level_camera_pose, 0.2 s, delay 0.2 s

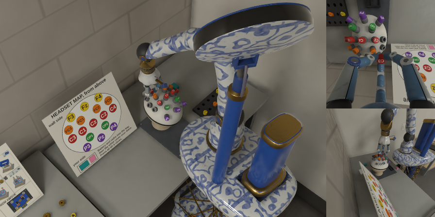R -61 1271 1090, 5 100 7, -96 7 -26, 14, tips 0 -14 146, 14 8 146, -13 8 146. Base. Camera 2331, -1 79 61, 100 1 0
R485818522505600507404507474014t500500500i500500500m500500500 B500500500

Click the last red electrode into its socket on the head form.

R484824518522593531407529477000t500519489i475485482m525487482
